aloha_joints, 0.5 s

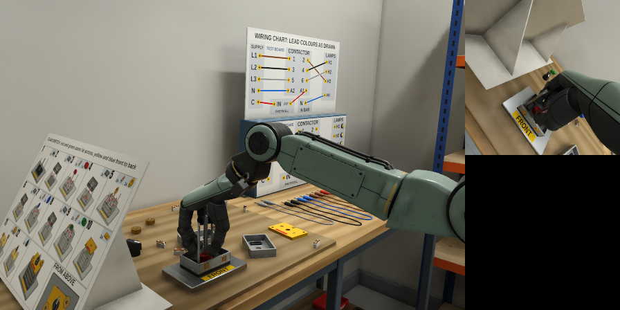R joints -30 2 102 4 -65 -13, 519 287 71, 8 -3 -100, 75 66 4, 21, tips 19 36 148, 31 77 150, 9 76 150, -14 50 72. Torso joints 788. Base. Camera -166 519 399, 90 -38 -19, -39 -92 2
[-0.527, 0.043, 1.780, 0.067, -1.139, -0.219, 0.18, 0.019, 0.036, 0.148, 0.031, 0.077, 0.150, 0.009, 0.076, 0.150, -0.014, 0.050, 0.072, 0.788, 0.000, 0.000, 0.000]

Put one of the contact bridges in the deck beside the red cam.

[-0.526, 0.078, 1.921, 0.063, -1.314, -0.207, 0.18, 0.020, 0.036, 0.148, 0.031, 0.077, 0.150, 0.009, 0.076, 0.150, -0.013, 0.049, 0.078, 0.788, 0.000, 0.000, 0.000]
